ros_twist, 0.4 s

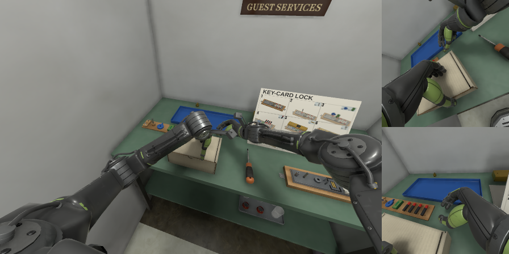R 679 59 938, 0 73 -68, 100 0 1, 22, tips 15 28 124, 24 65 125, 7 65 125, -10 40 66, -21 39 60. L 512 95 967, -11 0 -99, -99 -3 11, 78, tips 15 1 125, 21 -94 125, 5 -90 125, -12 -95 122, -28 -96 107. Base. Head 18 41. Camera 106 27 1452, 72 23 -66, 31 -95 0

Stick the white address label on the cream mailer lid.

right_twist: {linear: {x: -0.028, y: -0.123, z: 0.130}, angular: {x: 0.00, y: 0.00, z: 0.00}}
right_gripper: {position: 0.022}
right_thumb: {thumb_x: 0.000, thumb_y: 0.000, thumb_z: 0.000}
right_index: {index_x: 0.000, index_y: 0.000, index_z: 0.000}
right_middle: {middle_x: 0.000, middle_y: 0.000, middle_z: 0.000}
right_ring: {ring_x: 0.000, ring_y: 0.000, ring_z: 0.000}
right_little: {little_x: 0.000, little_y: 0.000, little_z: 0.000}
left_twist: {linear: {x: 0.001, y: 0.000, z: 0.075}, angular: {x: 0.00, y: -0.01, z: 0.00}}
left_gripper: {position: 0.080}
left_thumb: {thumb_x: 0.000, thumb_y: 0.000, thumb_z: 0.000}
left_index: {index_x: 0.000, index_y: 0.000, index_z: 0.000}
left_middle: {middle_x: -0.001, middle_y: -0.010, middle_z: -0.001}
left_ring: {ring_x: 0.000, ring_y: 0.000, ring_z: 0.000}
left_little: {little_x: 0.000, little_y: 0.000, little_z: 0.000}
cmd_vel: {linear: {x: 0.000, y: 0.000}, angular: {z: 0.000}}
head: {pan: 0.00, tilt: 0.00}
